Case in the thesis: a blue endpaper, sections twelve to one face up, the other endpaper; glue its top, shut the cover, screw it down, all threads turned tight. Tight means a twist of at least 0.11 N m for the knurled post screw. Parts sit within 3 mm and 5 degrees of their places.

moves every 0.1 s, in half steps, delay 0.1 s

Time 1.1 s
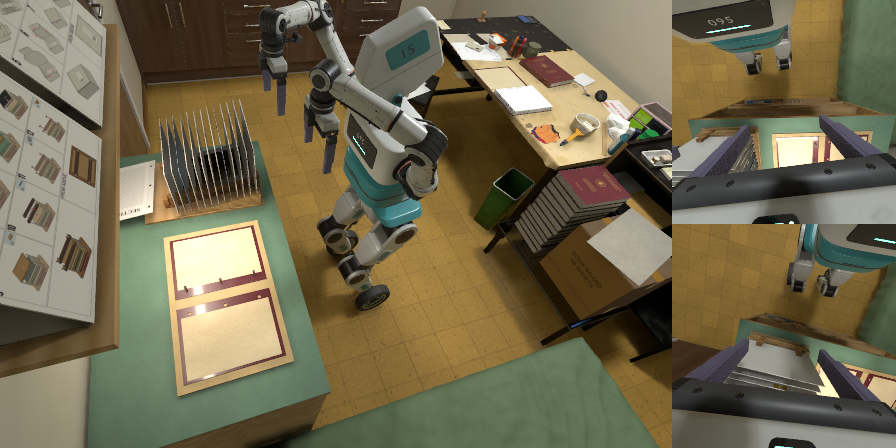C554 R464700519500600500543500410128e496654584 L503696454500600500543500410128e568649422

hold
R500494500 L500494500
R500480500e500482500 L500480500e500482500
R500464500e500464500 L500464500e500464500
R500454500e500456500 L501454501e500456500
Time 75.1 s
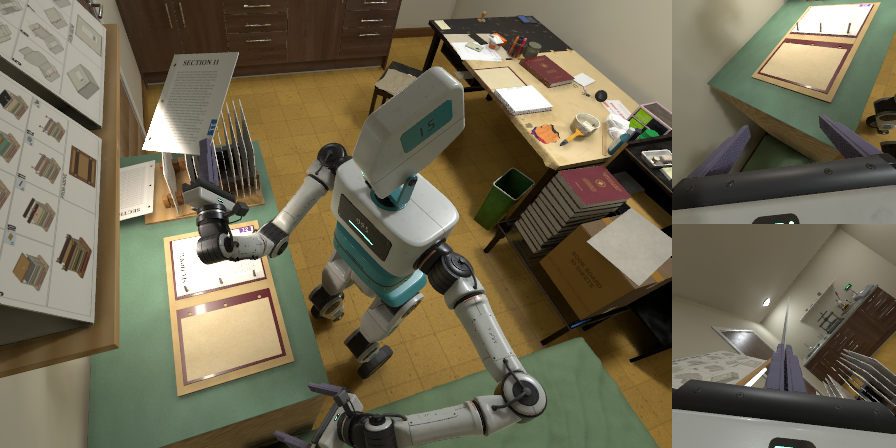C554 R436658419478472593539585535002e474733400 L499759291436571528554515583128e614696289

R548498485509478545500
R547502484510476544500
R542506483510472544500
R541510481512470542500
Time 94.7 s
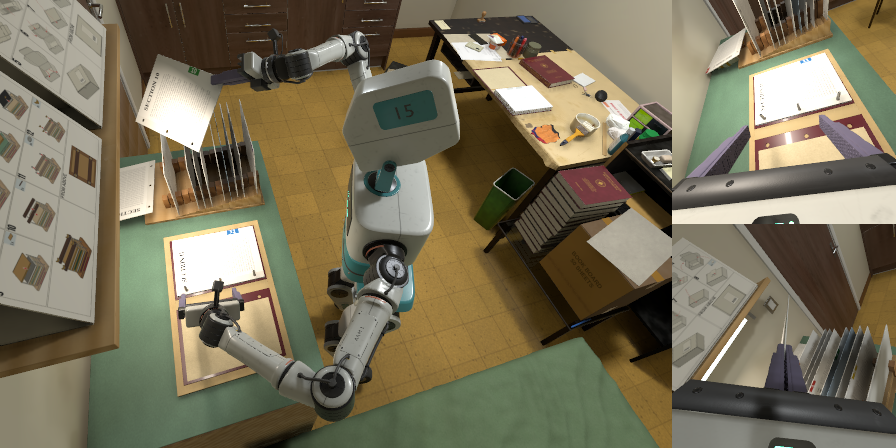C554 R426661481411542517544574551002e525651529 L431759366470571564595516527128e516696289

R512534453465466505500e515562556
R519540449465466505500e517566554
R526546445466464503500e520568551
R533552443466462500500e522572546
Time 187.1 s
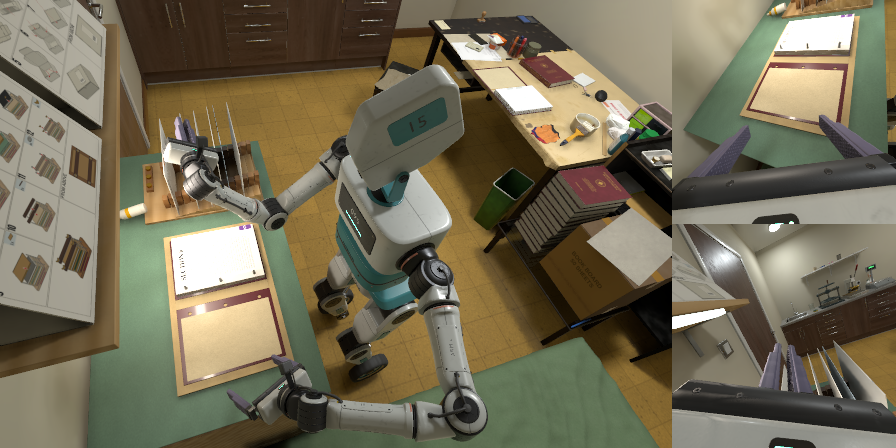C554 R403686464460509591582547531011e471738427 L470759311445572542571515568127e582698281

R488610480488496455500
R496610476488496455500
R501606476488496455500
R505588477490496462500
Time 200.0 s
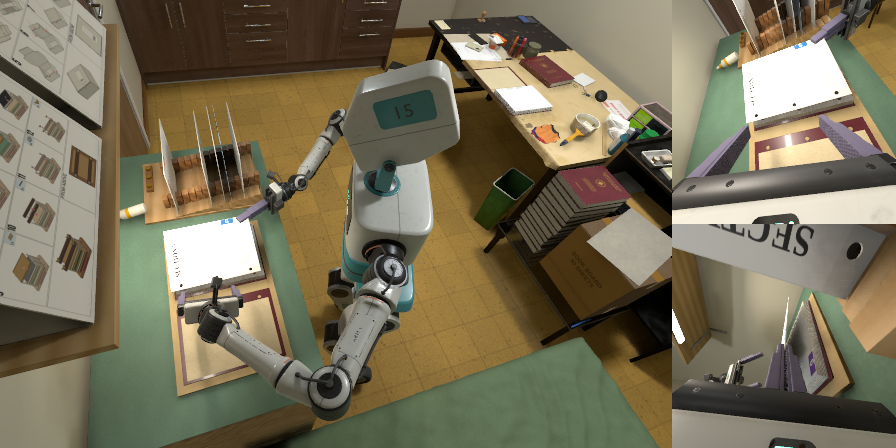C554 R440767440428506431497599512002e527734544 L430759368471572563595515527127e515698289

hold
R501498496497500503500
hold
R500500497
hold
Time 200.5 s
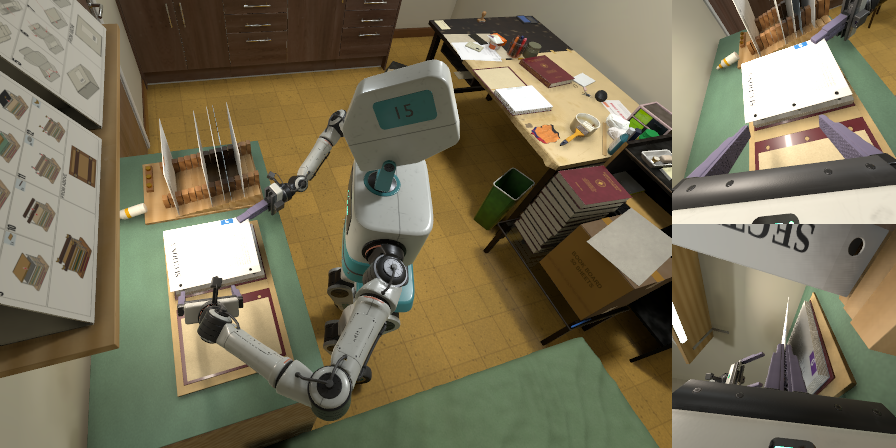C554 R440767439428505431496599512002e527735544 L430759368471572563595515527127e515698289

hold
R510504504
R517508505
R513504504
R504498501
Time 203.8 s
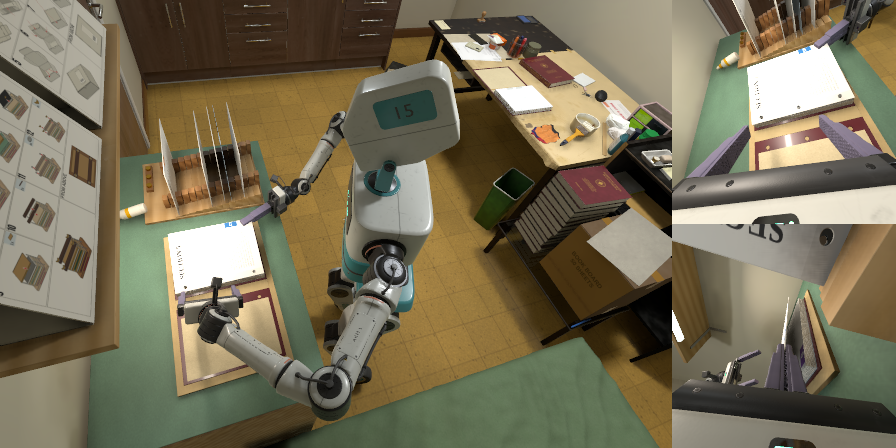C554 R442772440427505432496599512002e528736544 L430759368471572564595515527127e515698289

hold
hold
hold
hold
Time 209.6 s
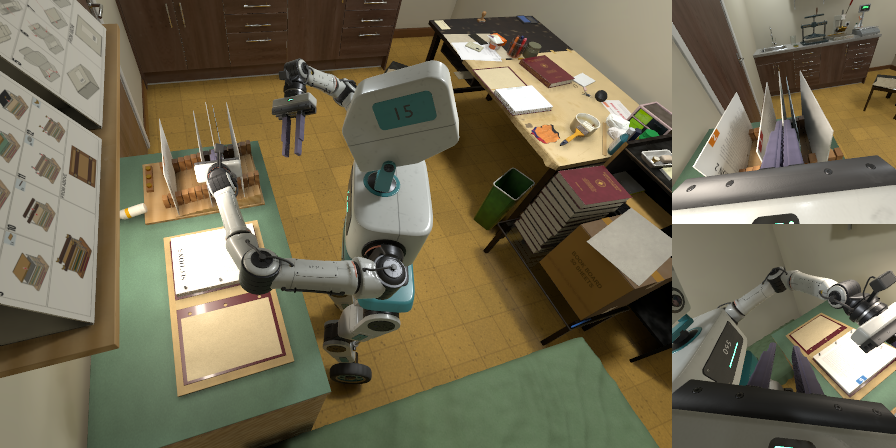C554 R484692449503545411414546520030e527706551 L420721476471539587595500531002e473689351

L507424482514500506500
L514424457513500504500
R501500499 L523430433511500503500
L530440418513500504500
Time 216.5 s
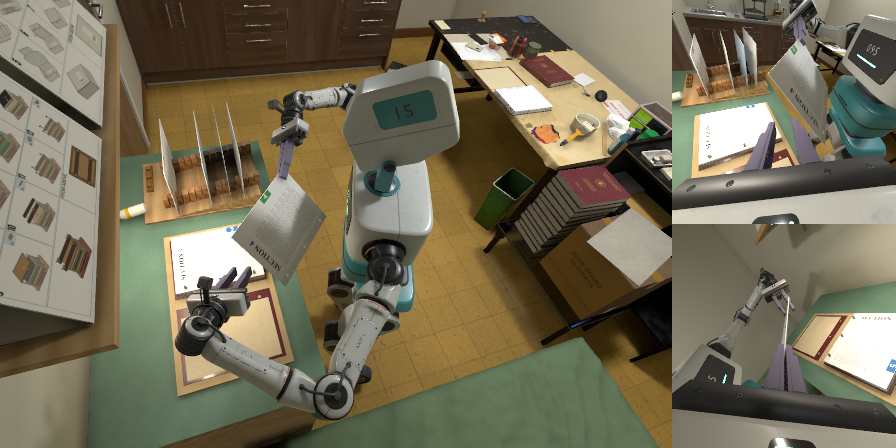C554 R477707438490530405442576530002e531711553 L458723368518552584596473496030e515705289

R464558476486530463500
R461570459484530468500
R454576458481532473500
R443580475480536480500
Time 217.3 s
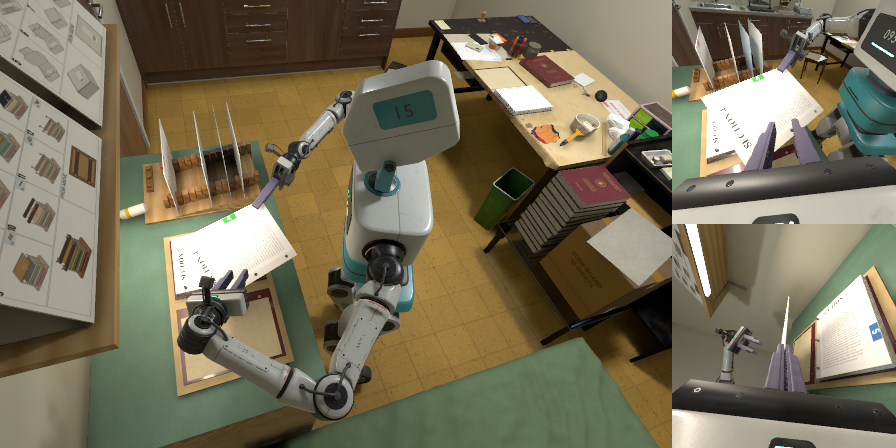C554 R456737431452514413487596523002e531718551 L454730369511557581598479502030e516706289

R445582536491530494500 L439590502480482526540
R452590534489528497500 L432592501478480528540
R461594531487526499500 L428588496479478530540e504506499
R478582523487520499500 L435572492482480527540
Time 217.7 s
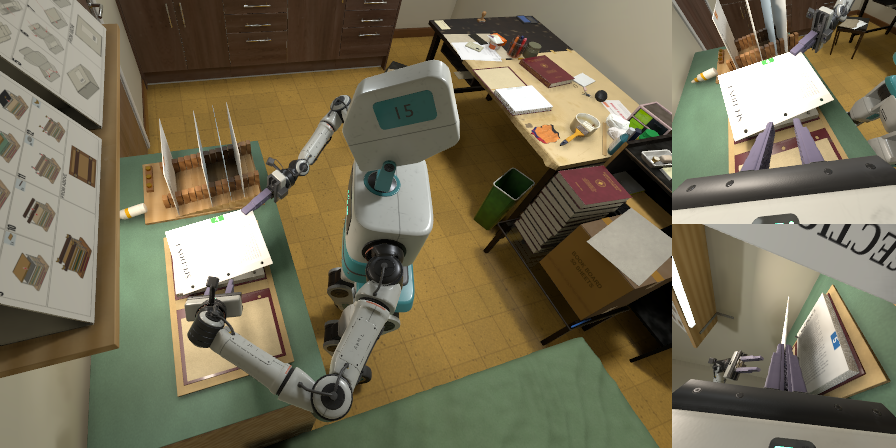C554 R445755438434509425494598517002e527722549 L440749369488568572599500516046e516708289

R490564513490514499500 L446554489486482523540
R496536504494508500500 L467530493492488514540
R499512501 L489510497497496506532
hold
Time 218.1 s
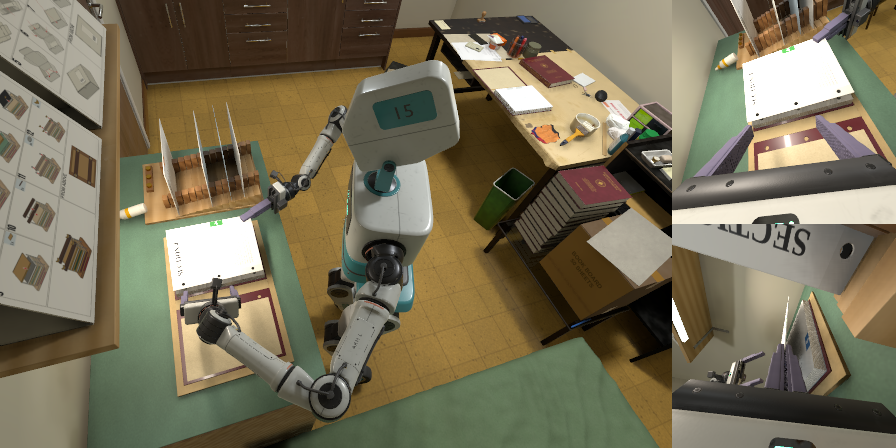C554 R442767441428505431496599511002e527731546 L430759368472571564595515526126e516710289

hold
hold
hold
R503504497
R504510496497500503500
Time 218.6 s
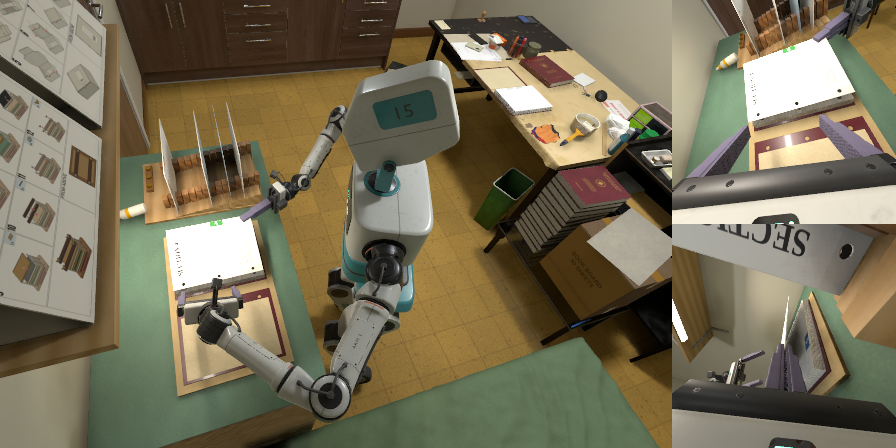C554 R442767441428506431496599512002e527731546 L430759368471571564595515526128e516710289

R504510496
R501506499
R500506500
R500506500
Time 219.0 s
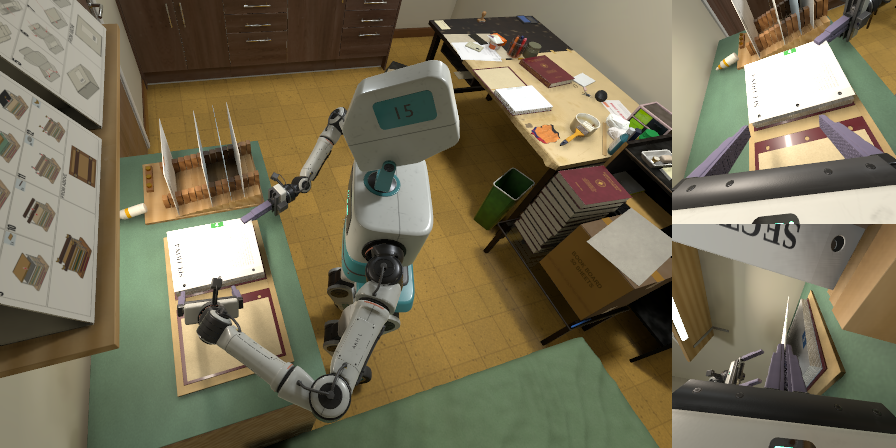C554 R443769440428504431495599511002e526733545 L430759368471571564595515526128e516710289

R500504500
R500502500
R500502500
hold
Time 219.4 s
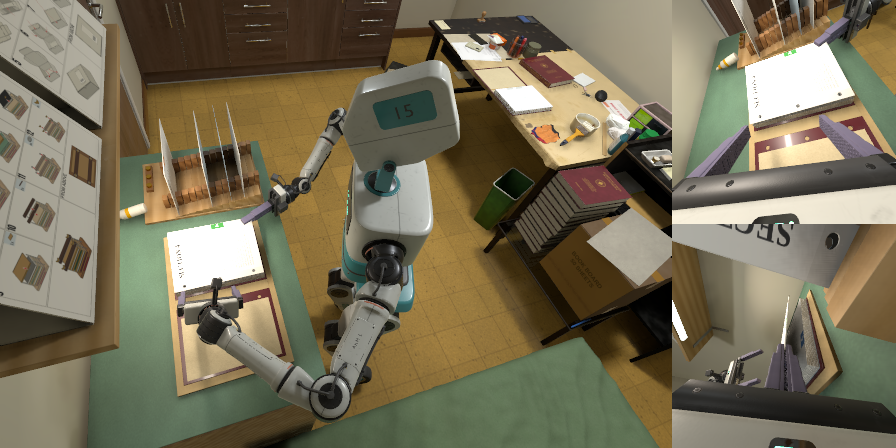C554 R443770440428504431496599511002e526733545 L430759368471571564595515526128e516710289

R499500499
R501500499
hold
R501498501
R500500500
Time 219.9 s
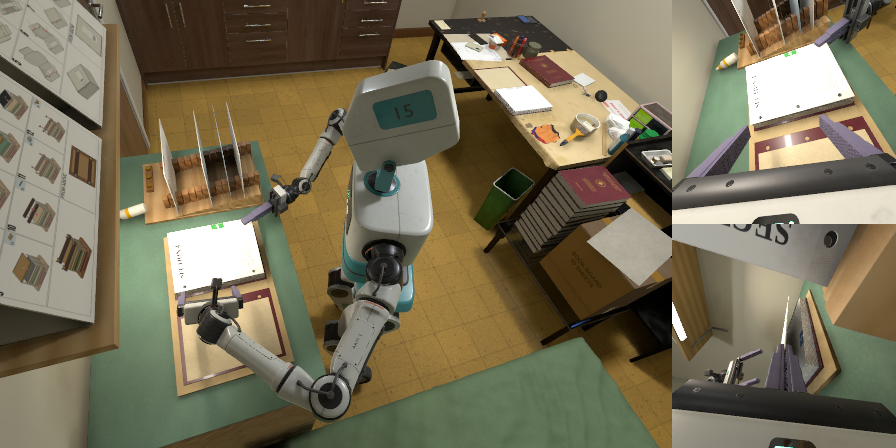C554 R443771440428505431496599511002e526734544 L430759368471571564595515526128e516710289

R500504500500500500500
R500504500
hold
hold
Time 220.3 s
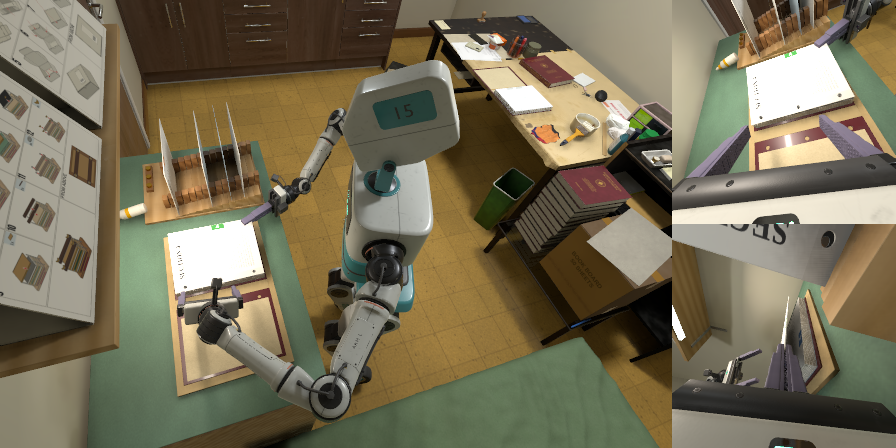C554 R443771440428505431496599512002e526734544 L430759368471571564595515526128e516710289

R500500500501500501500
R500500500503500503531
hold
hold
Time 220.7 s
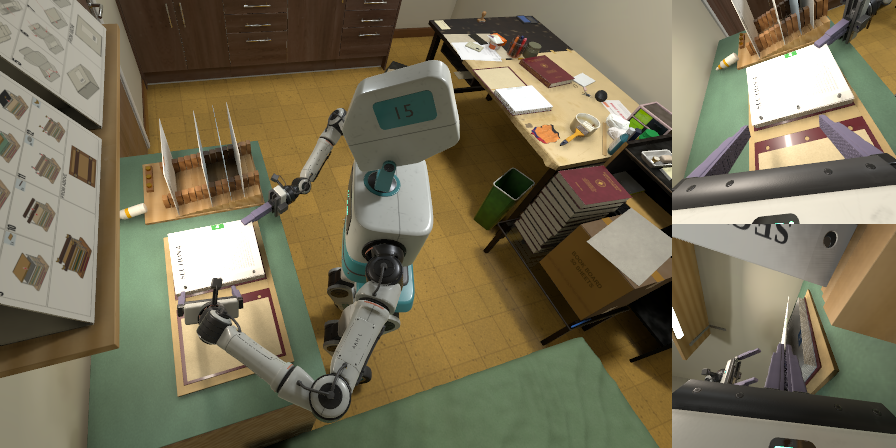C554 R443771440428506431495599513002e526734544 L430759368471571564595515526128e516710289

hold
hold
hold
hold
hold
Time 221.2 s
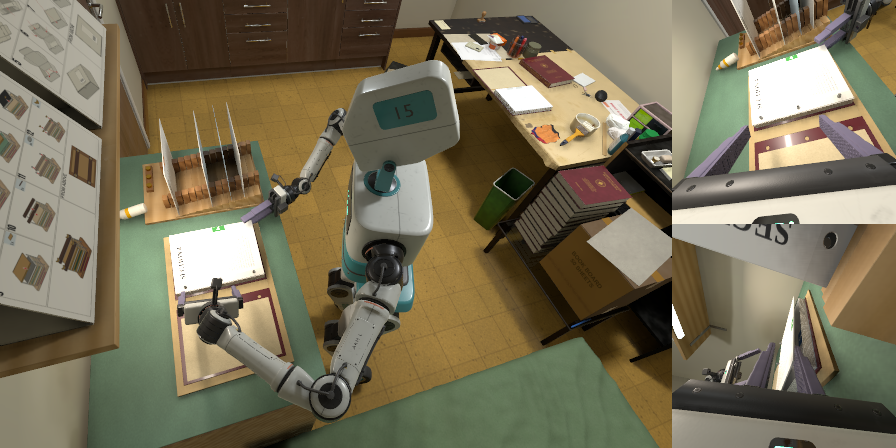C554 R443771440428505431495599513033e526734544 L430759368471571564595515526128e516710289

R511500511
R523500525 L501498504500500500492
R529500534 L504488524503498500500
R529496534 L508478552504498499500
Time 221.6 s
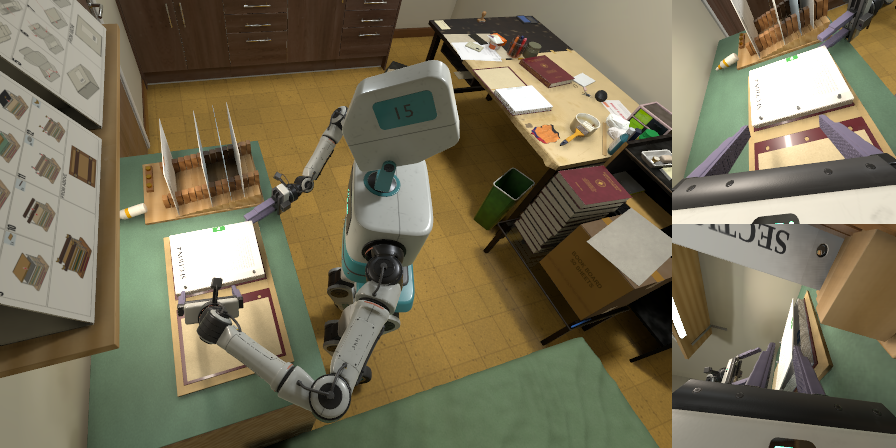C554 R446771444428505431495599513033e529732546 L431759369471571564595515526128e516710289

R527486538503502500500 L511468578508500497500
R523470542508500500497 L512460593511500497492
R509446537523496503500 L514456597511500497500
R499422524534490505500 L514454600513500498492e461492523
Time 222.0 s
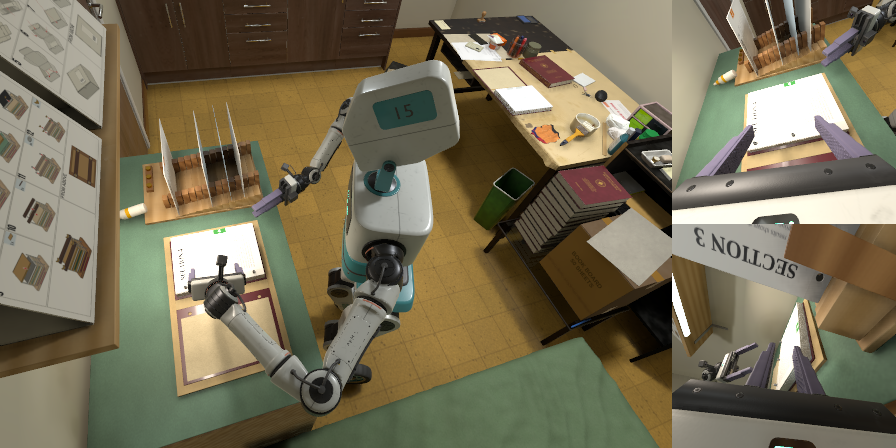C554 R452767452428509432495598518033e537725551 L433751386472567569595511528112e511710291

R507410496535480507500 L512456599513500498500e458490526
R518414476531472508500 L511458595511500500492e455494532
R518438473521474507500e513490504 L508468572508500500500e468496524
R517460477513480507500e508510500 L506478548507500501492e479494516
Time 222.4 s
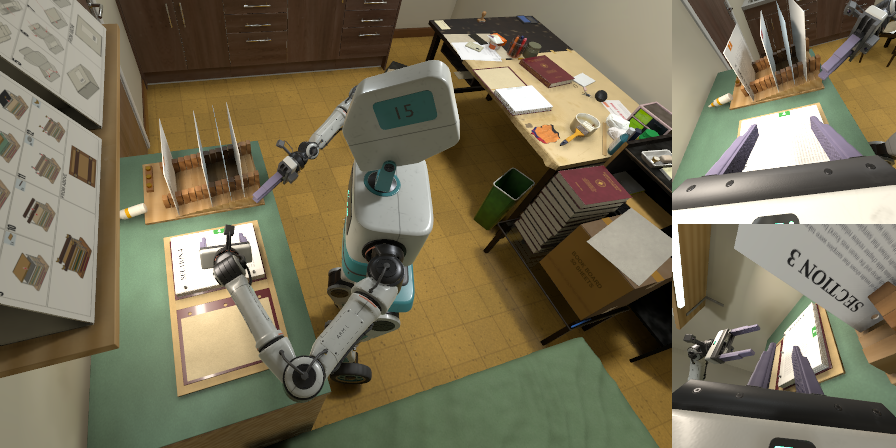C554 R454748451438523425485590540030e544712555 L436742407473562574596508528096e501708298

R517472477506484506500 L503484537506500500500
R515470479506484506500 L503484534506500500492
R513472481506484506500 L502484535506500500500
R518462479509480508500 L503478548507500501492
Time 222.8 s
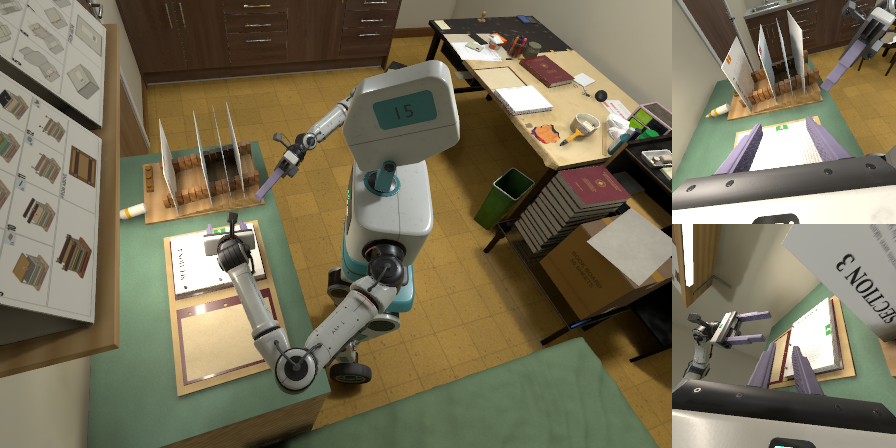C554 R457742447447526419476587544030e544713555 L437738415473559576595506529080e497707301

R531446469514470511500 L504468574510500501500
R541432464519462515500 L504460593511500500492
R544428470519460518500 L502458600514498500500
R545426477516458518500 L502458600514498500492
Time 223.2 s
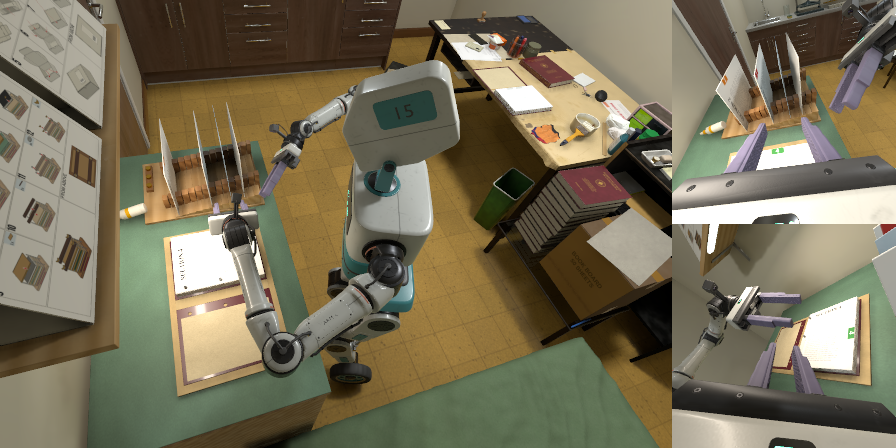C554 R464729441464532412457578545030e541713555 L438731433473553580595504529064e489706309

R548426483514458520500 L505460600511498500500e454480567
R548424494514460522500 L504462602511498500492e457480570
R547418507514460525500 L507464602510498501500
R544416518513462524500 L509468593508498500492
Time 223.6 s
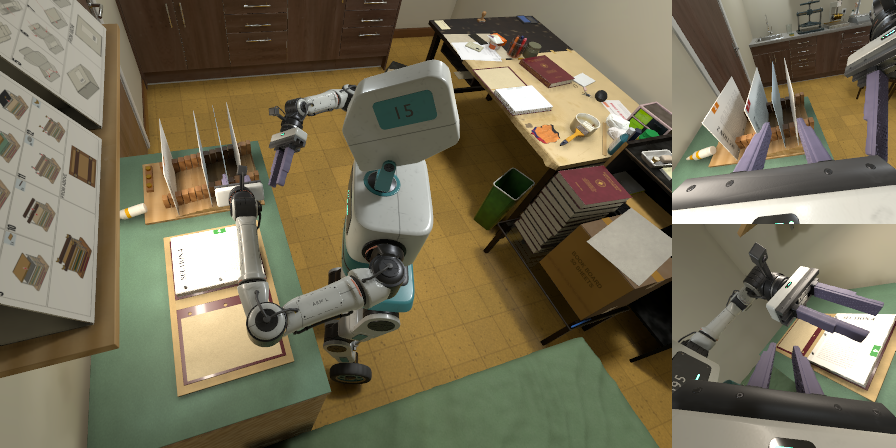C554 R475712438486539409433564537030e532712553 L439722455472546584595501531048e479703324

R541418535509466523500 L509476573506498500500
R536428544506470520500 L506486548504500501492
R527444541503478517500 L503494520
R513466530502486510500 L500498503501500501492
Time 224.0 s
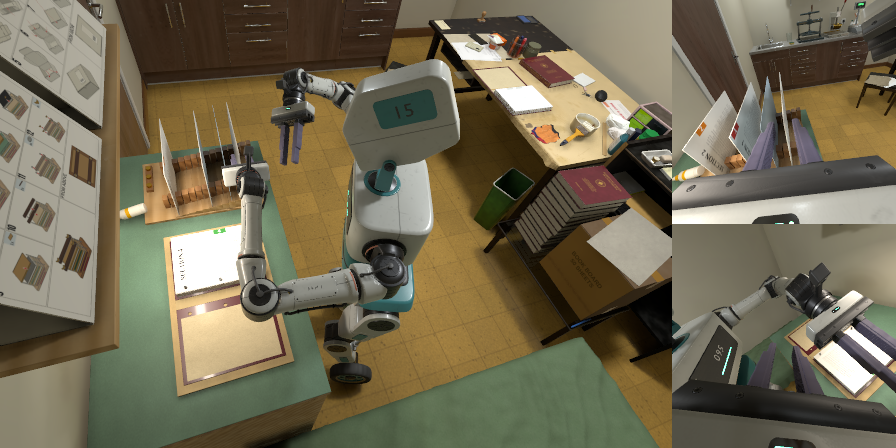C554 R483695446501544410416549523030e526708551 L441718469472543586595500531032e474701338

R506486514501494504500
L500500500500500500492
hold
L500500500500500500495
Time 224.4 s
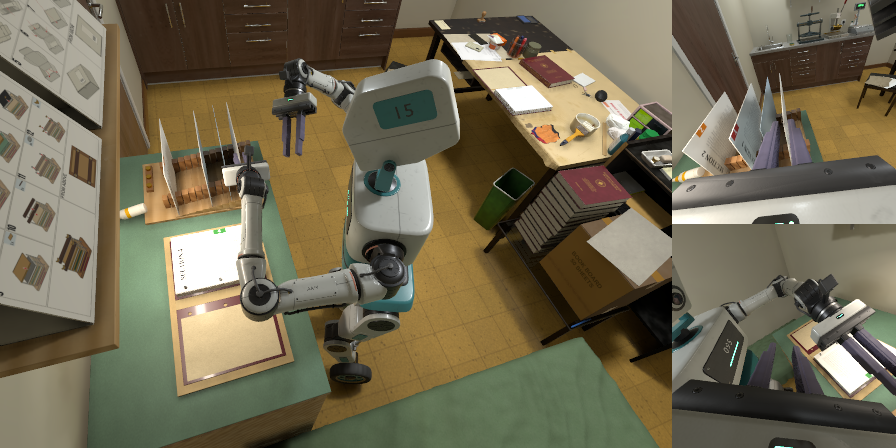C554 R485692449503545411413546519030e525707551 L441718469471542586595500531016e474701338

hold
hold
R497502500
hold
hold
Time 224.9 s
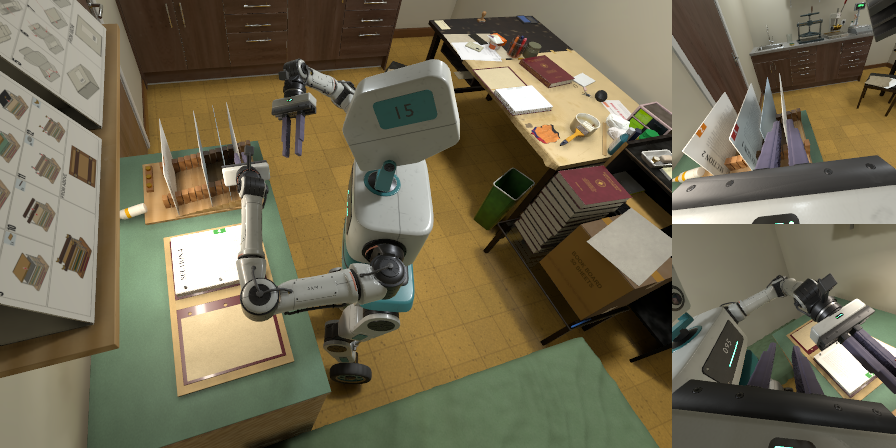C554 R484693449504545411413546520030e525707551 L441718469471542586595500531011e474701338

hold
L496506507
L492510517
L489514526500500497500
L488516533
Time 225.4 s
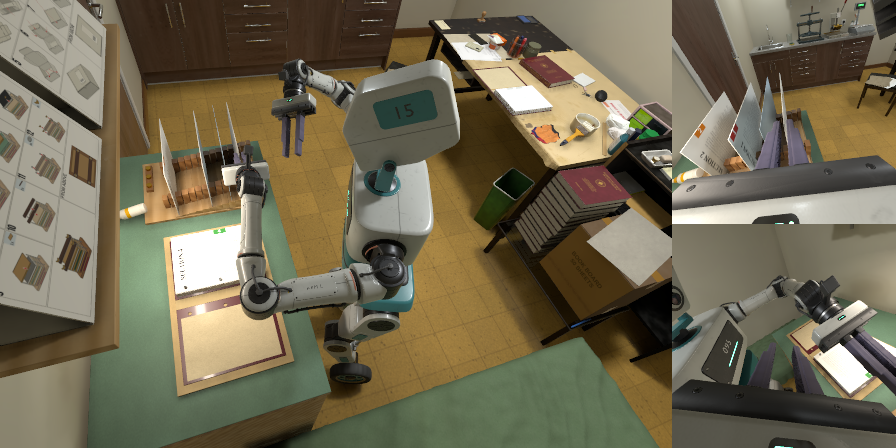C554 R484693449504545411413546520030e525707551 L440719471471542586595500531011e474702340

L488518535
L489516534e493504533
L490514527e496500524
L492510520
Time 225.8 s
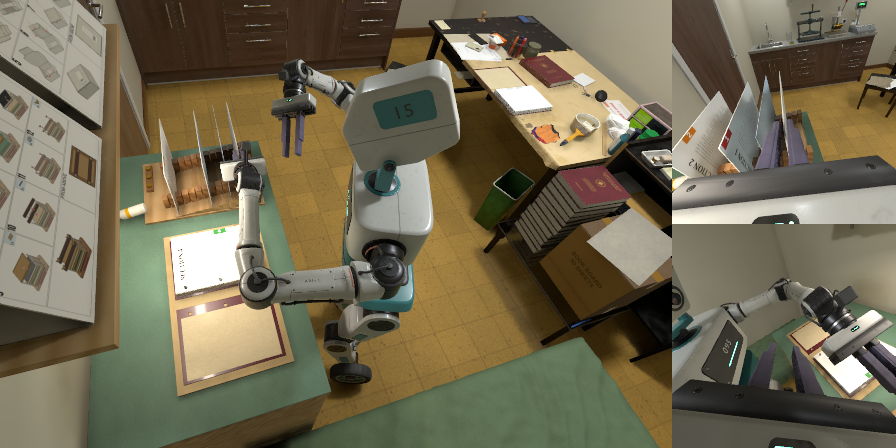C554 R484693449503545411413546520030e525708551 L438723478472543586595499531011e472703347

L496504510
hold
hold
L500500500501500501496
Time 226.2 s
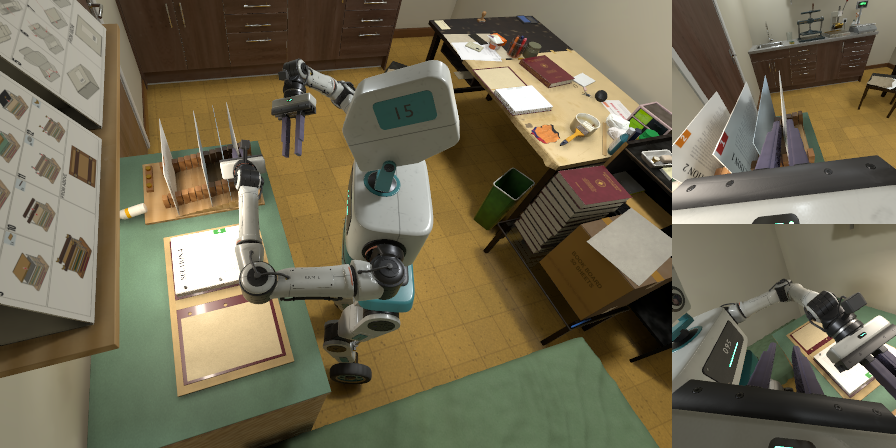C554 R484693449504545411413546520030e525708551 L437724481472543586595499531011e472703350

hold
L500500500500500500496
hold
L500500500500500500497
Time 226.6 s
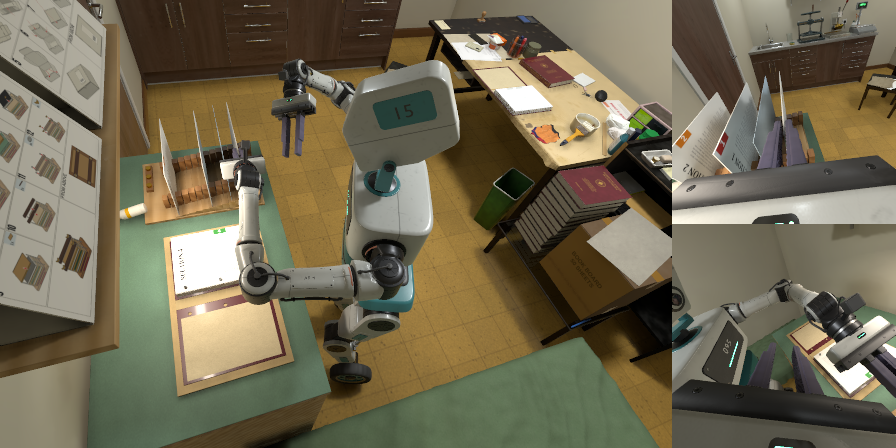C554 R484693449504545411413546520030e525708551 L437724481472542586595500531004e472704350

hold
L500500500
L500500500500500500497
hold
hold
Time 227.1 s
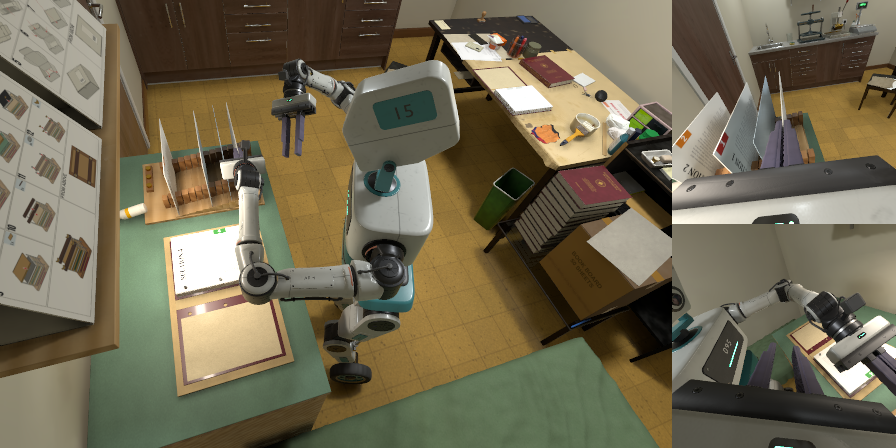C554 R484693449503545411413546520030e525708551 L437724481472542586595500531002e472704350

L500482500503500500500
L500462500506500503500
L499440501510500504500
L500432497513500504500
L505432480514500506500
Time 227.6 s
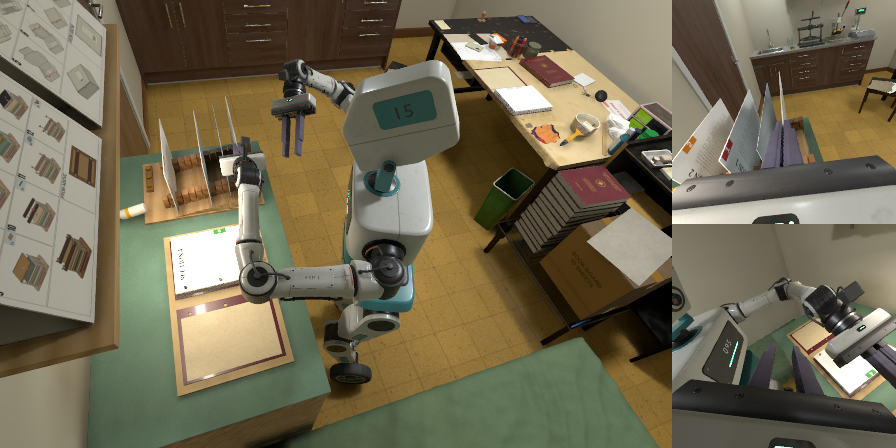C554 R484693449503545411413546520030e525708551 L437717481471539588595500531002e472702349

L515442459517500505500
L523452433521500507500
L532464416524502507500e529528405
L546480416518504501500
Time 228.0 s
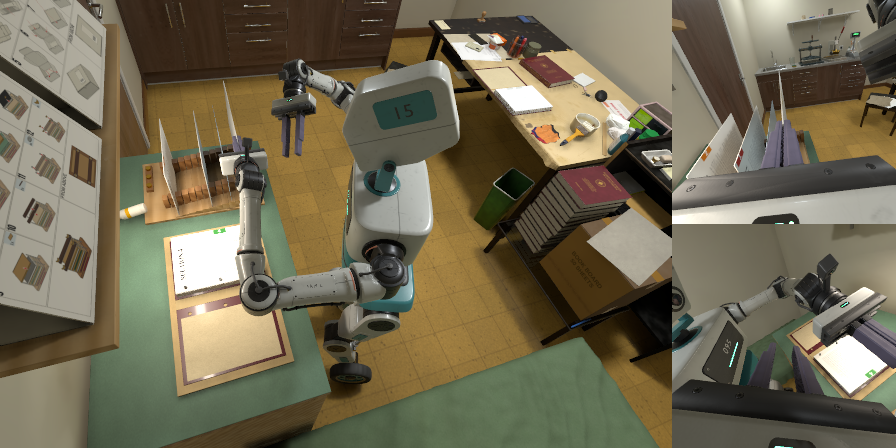C554 R484693449504545411413546519030e525708551 L440704473469526591595500532002e474703339

L561496423510508493500
L569514427501510484500
L569526427494510480500
L564536423488510477500
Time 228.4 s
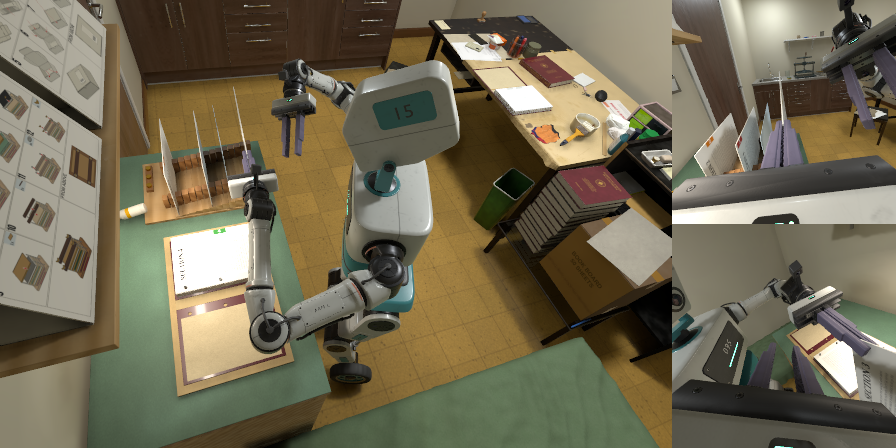C554 R484693449503545411413546519030e525708551 L452703455475520595596493527002e482706319

L557542419486508475500
L547546415483506475500
L539548412480506475500
L534544408481510473500
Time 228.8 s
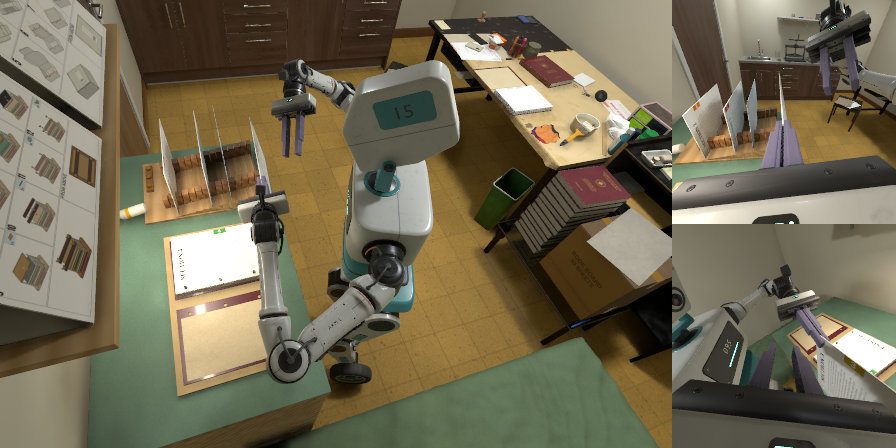C554 R484693449504545411413546519030e525708551 L464711437485535593595479523002e494706304

L532536405483514472500
L529520402487518473500e551504463
Re500498500 L526502399496524476500e546500470
L522480401504528482500
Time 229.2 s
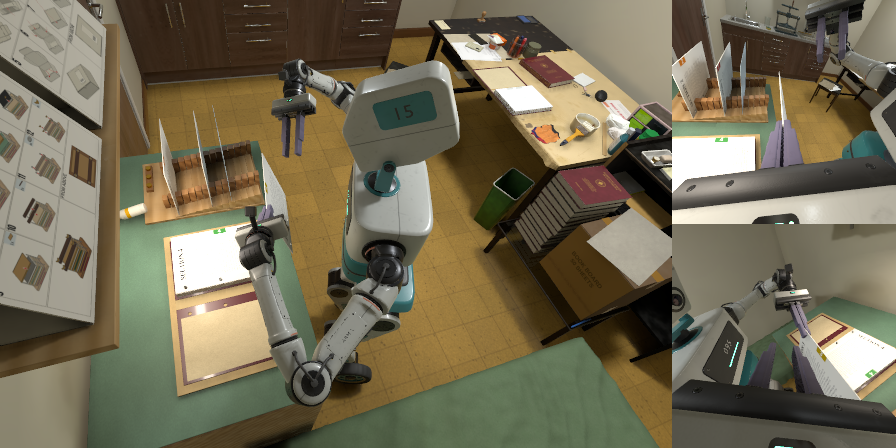C554 R484693449503545411413546520030e525708551 L470719416502549587591463518002e505707294

L519464404511528486500
L515452408520528491500
L510446412524526496500
L506452425523522500500
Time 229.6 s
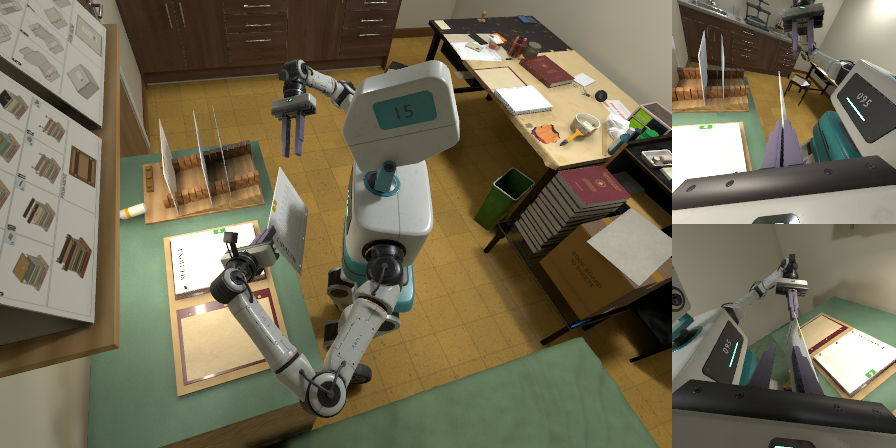C554 R484693449503545411413546520030e525708551 L474712394526541588588453496002e512708290

L504462445518516501500
L503478472
hold
hold
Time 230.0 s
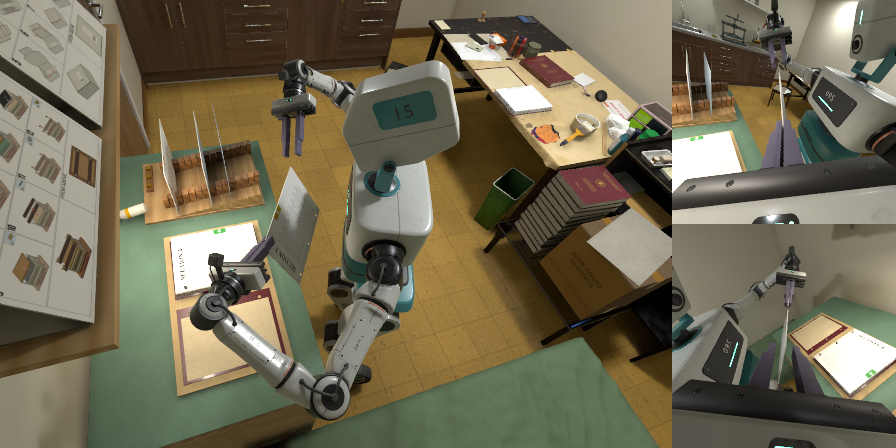C554 R484693449503545411413546520030e525708551 L475705382536531588587454481002e514709290

hold
R500510483
R501520467
R502528452497500500500
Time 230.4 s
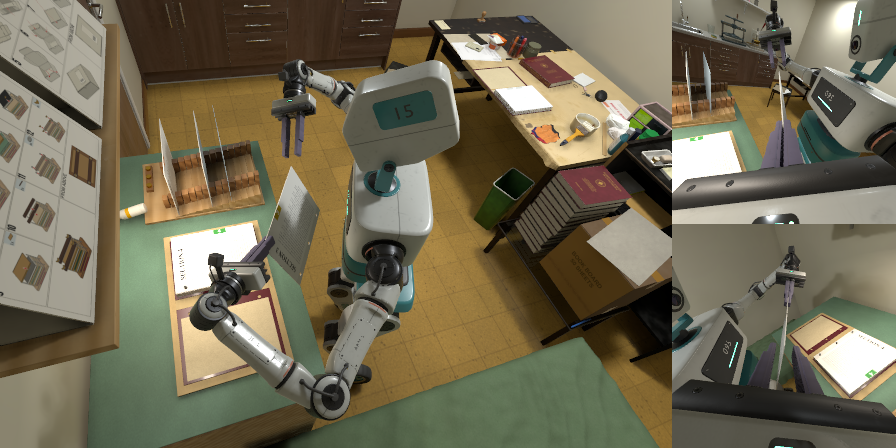C554 R484693447503545411413546520030e524708550 L475704382536531588587454481002e514709290

R502530443
R502526449
R502520463
R503510480
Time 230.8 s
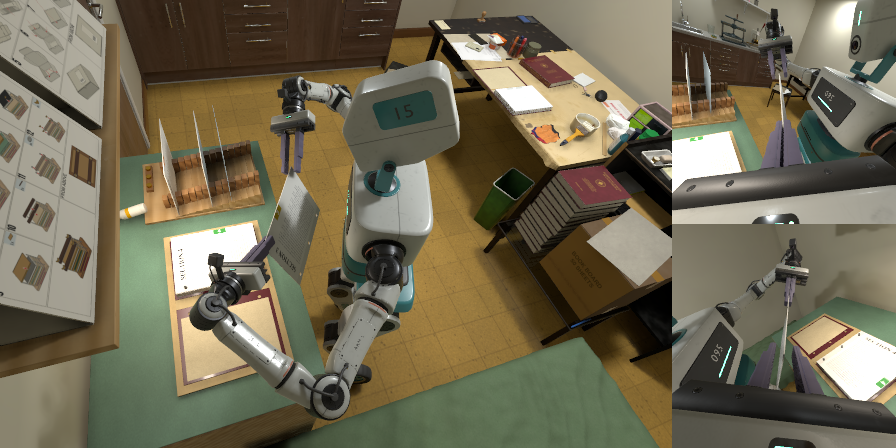C554 R484699436504544410413546519030e520710548 L475705382536531588587454481002e514709290

hold
R500500500
R500500500500500500492
hold
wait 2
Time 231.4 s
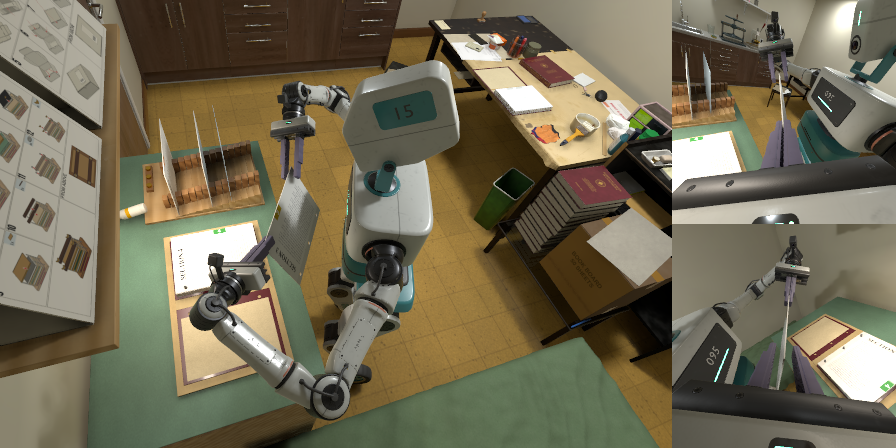C554 R485701434503544410413546519030e518711547 L475705382536531588587454481002e514709290

R499500501500500500492
hold
R500500500500500500494
hold
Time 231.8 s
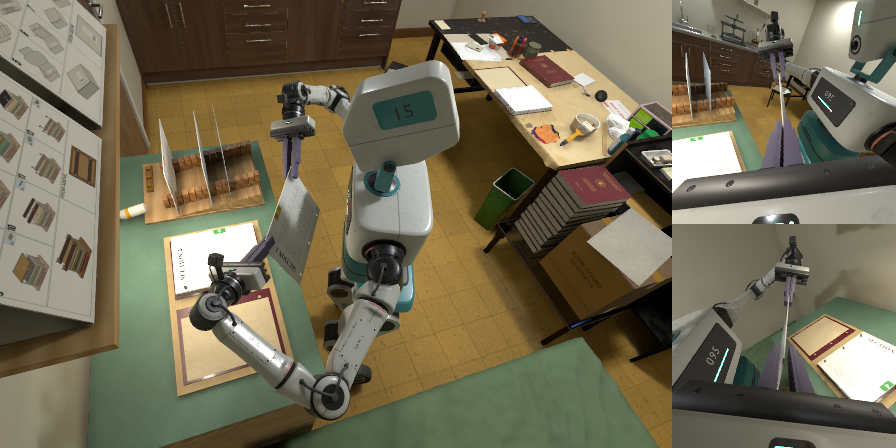C554 R484701434503544410413546519015e518711547 L475705382536531588587454481002e514709290

R500500500500500500497
hold
R500500500500500500497
hold
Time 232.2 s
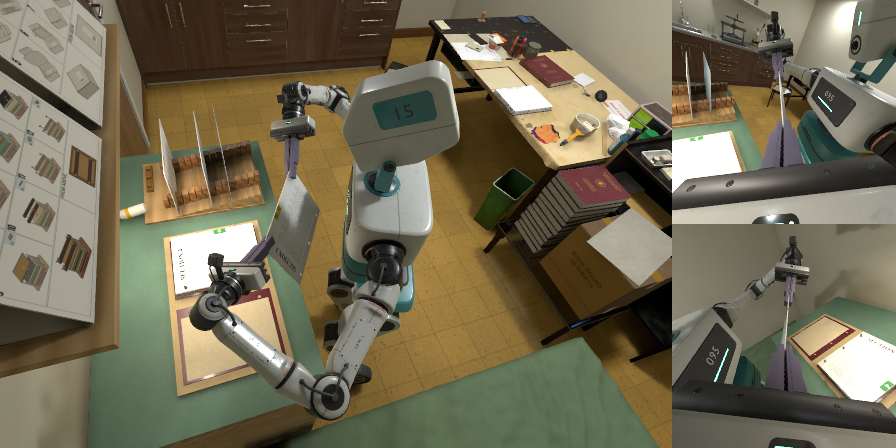C554 R484701434503544410413546519002e518711547 L475705382536531588587454481002e514709290

L500498500503502500500
hold
hold
L500500500500500500528
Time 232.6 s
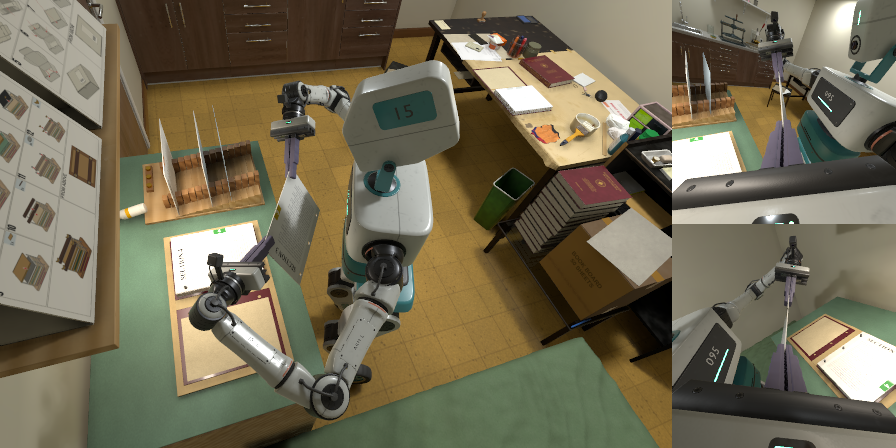C554 R484701434503544410413546519002e518711547 L475705382536531588587454480002e513709290

hold
hold
hold
hold
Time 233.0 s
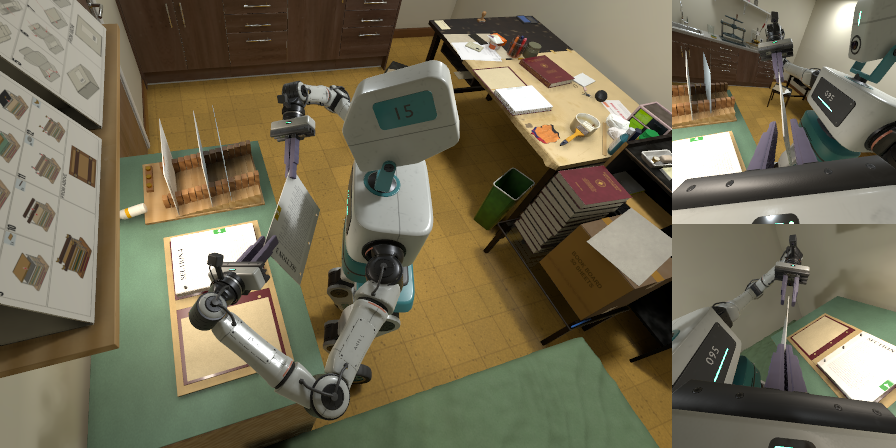C554 R485701434503544410413546519002e518711547 L475704382536531588587454481030e514709290

hold
L499498496
L490492476
L481482451
L472476428
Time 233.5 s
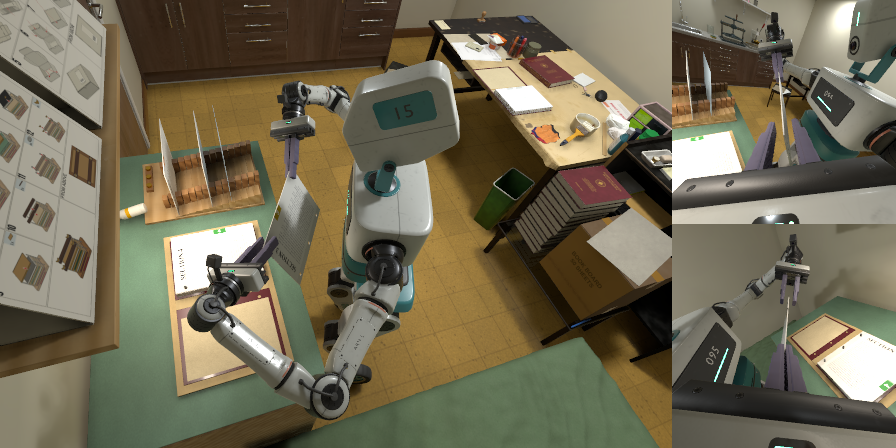C554 R485701434503544410413546519002e518711547 L474704380536531588587454480030e513709290

R499502499499502499500 L465478421
R486514497499510493500 L463502452496496504500
R469528495497520486500 L462530490492492511500
R457540492494532477500 L463544509490490513500e500498500
